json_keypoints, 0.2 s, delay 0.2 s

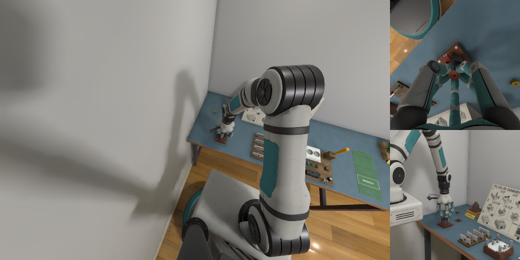R 479 239 919, 1 -2 -100, 100 2 1, 20, tips 0 -18 147, 16 -5 146, 10 14 147, -11 15 147, -19 -6 146. Base. Camera 2 217 1738, 44 21 -87, 43 -90 0
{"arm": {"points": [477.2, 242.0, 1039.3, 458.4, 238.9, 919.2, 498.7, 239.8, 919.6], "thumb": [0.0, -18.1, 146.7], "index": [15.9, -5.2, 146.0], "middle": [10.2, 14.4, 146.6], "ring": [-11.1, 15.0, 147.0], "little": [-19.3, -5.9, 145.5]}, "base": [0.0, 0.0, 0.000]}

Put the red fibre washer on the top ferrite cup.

{"arm": {"points": [476.8, 241.5, 1028.9, 465.4, 238.6, 908.8, 491.1, 239.1, 909.1], "thumb": [0.0, -8.4, 141.8], "index": [5.0, -4.0, 140.0], "middle": [1.2, 5.6, 140.0], "ring": [-1.4, 3.7, 139.8], "little": [-11.0, -1.5, 141.3]}, "base": [-0.1, 0.0, 0.000]}
